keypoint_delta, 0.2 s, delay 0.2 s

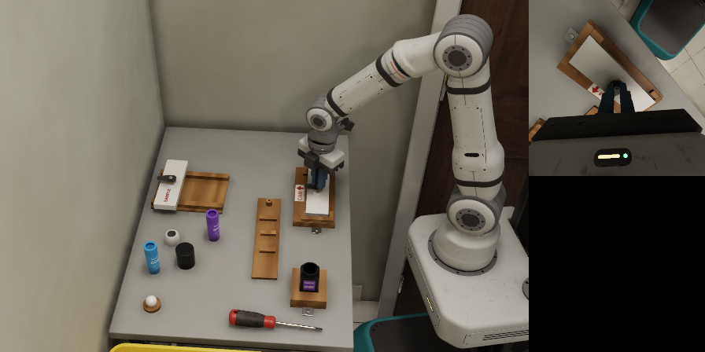R 139 1200 1259, 0 100 0, 71 0 -70, 9. Camera 1262, 0 68 73, 100 0 0

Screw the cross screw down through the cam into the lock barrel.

R500500500521500500478500500
